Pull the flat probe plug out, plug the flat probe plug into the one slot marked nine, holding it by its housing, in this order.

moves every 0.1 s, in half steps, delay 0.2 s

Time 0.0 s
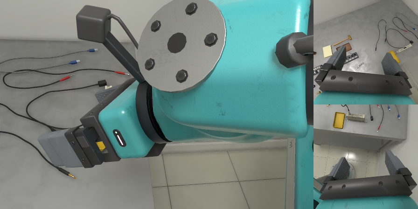C544 R550583424433572484463486592094 L485561302422557524541517590094

hold
L502506509500500497500
L504518522502498493500
L511532540504496489500
L516542553506494485500
L523550566505494481500
L528556575504494479500
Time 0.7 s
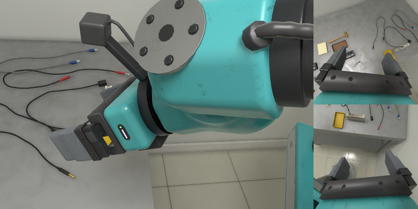C544 R550583424433572484463486592094 L487566308425562524540512591094

L533558578502494480500
L535558577501494482500
L536558579501492482500
L536558579499492483500
L535556577499492486500
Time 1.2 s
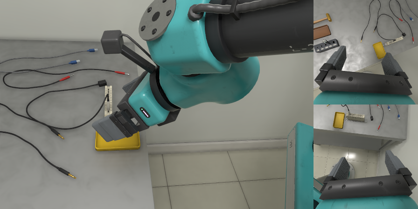C544 R550583424433572484463486592094 L495581329436574522535503594094

L533558578497492487490
L530558578496490488500
L526560579495486491483
L522560580497484492500
L516562579498480494488
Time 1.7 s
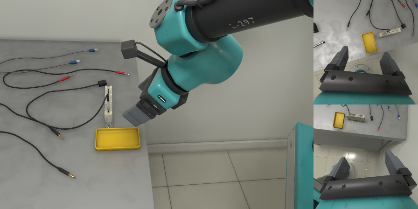C544 R550583424433572484463486592094 L503597350444582515527501596080

L504564573498476497500
L491566570497474500487
L480560562500472503500
L474552551502472503488
L471540538504476505500
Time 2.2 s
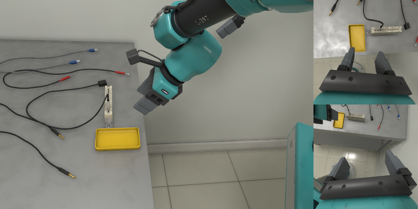C544 R550583424433572484463486592094 L504614370445584500505503600052

L473528524504482505488
L480518513502488503500
L486512508501492502500
L494506505501496502500
hold
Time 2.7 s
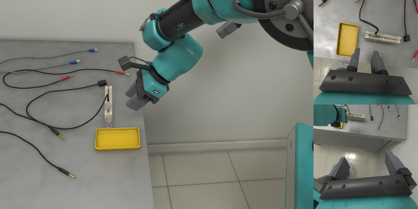C544 R550583424433572484463486592094 L498623377444582493488500599031

hold
L498500501
L485506507
L470516511
L453522511
L441522508
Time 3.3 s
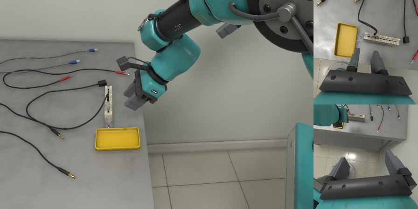C544 R550583424433572484463486592094 L496624379443582492486500599031

L441518503
L453512499
L466506499
L478504497
L490502500
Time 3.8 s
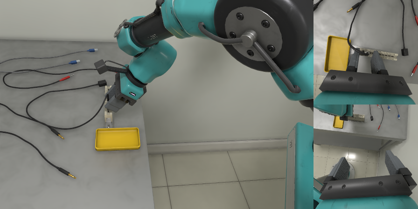C544 R550583424433572484463486592094 L482629380443582492486500599031

hold
L500500500
L500500497500500500468
hold
L500500500
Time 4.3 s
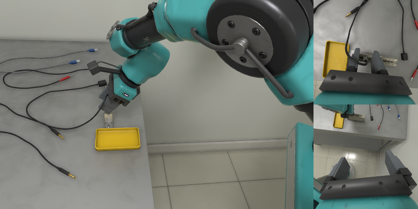C544 R550583424433572484463486592094 L479630380443582492486500599031

hold
hold
hold
hold
hold
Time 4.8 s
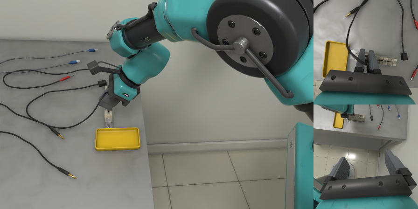C544 R550583424433572484463486592094 L479630380443582492486499599009

L500496500
L500492500
L500486500
L500480500
L500478500
L500480503
L499484511
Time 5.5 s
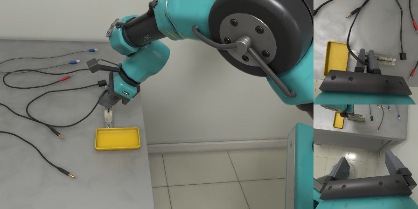C544 R550583424433572484463486592094 L479627380443582492486500599009

L497486522
L495490539
L493494553
L492502557
L493504553
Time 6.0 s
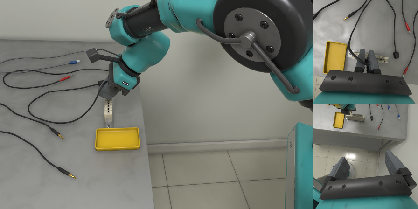C544 R550583424433572484463486592094 L478623385443582492486500599009

L496508541
L496510531
L497510515
L498508507
hold
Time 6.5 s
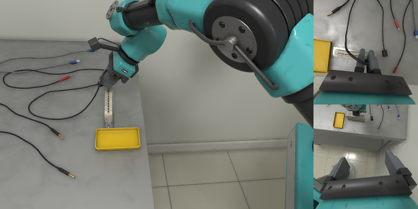C544 R550583424433572484463486592094 L477624397443582492486500599009

hold
L500500500
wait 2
L502502499
L502506499
L500508500
L500508500
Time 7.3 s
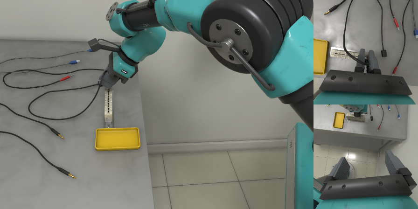C544 R550583424433572484463486592094 L477626398443582492486500599009

L500508500
L500508500
L500512500
L500514500
L500516500
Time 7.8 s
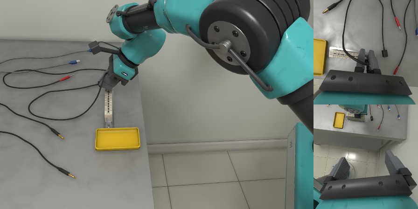C544 R550583424433572484463486592094 L477627398443582492486500599009

L500516500
L500518500
L500520500
L500514500
hold
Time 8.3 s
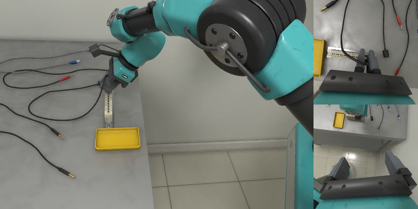C544 R550583424433572484463486592094 L477630398443582492486500599009

L500512500
L500508500
L500504500
L500500500
L500498500
hold
hold
L500498500500500500523
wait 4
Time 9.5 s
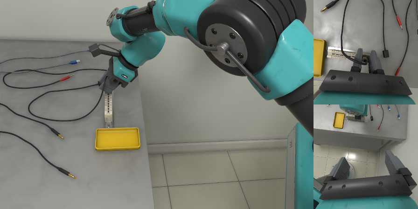C544 R550583424433572484463486592094 L477629398443582492486500599024

hold
L504500499
L511500501
L524496504
L536492504
L548482506
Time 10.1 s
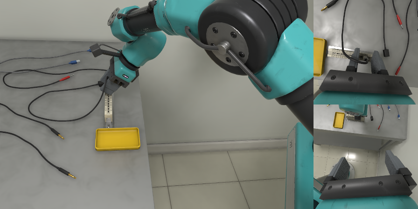C544 R550583424433572484463486592094 L478629398443582492486500599032

L555474508
L555470508
L551470506
L536474504
L524482504
